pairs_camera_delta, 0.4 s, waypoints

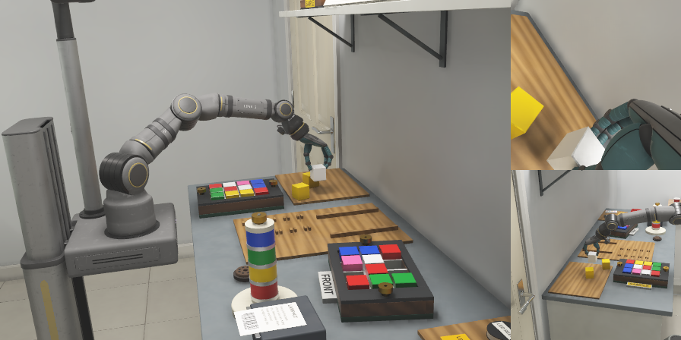R 203 -13 1704, 10 99 11, 98 -12 16, 36, tips 12 14 105, 18 62 105, 3 62 105. Base. Camera 1493, -7 -96 -28

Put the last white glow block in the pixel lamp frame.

position x=-1 y=+21 z=-170 rotation rx=+0.1 ry=+3.2 rz=+1.2 grip=-15 thumb thumb_x=+1 thumb_y=+15 thumb_z=-3 index index_x=+0 index_y=-10 index_z=-2 middle middle_x=+0 middle_y=-5 middle_z=-2 | base forward=+0 left=+0 turn_left=+0.0
